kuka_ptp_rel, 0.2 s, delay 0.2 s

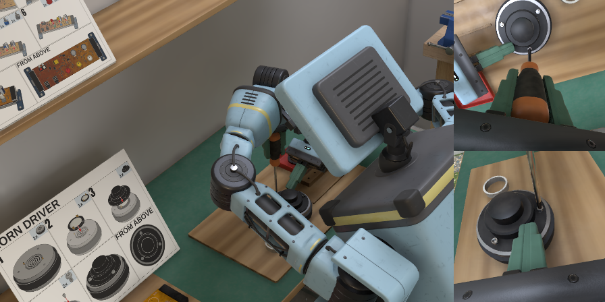R joints 106 54 -80 110 121 -46 -53, 488 -89 68, 0 84 -54, 100 1 1, 0. L joints 139 2 -82 74 -77 102 -136, 507 -48 201, 0 0 -100, 51 86 0, 29. Torso joints 312. Base. Camera -457 1145 1360, 55 -58 -60, -76 -64 -7

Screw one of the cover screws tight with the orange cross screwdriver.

R: PTP_REL {A1 -0.08, A2 -0.08, A3 -0.03, A4 -0.13, A5 0.00, A6 0.00, A7 -0.08}
L: PTP_REL {A1 1.88, A2 0.14, A3 -3.00, A4 -0.13, A5 2.81, A6 -2.28, A7 24.49}
L: GRIP(0.0)
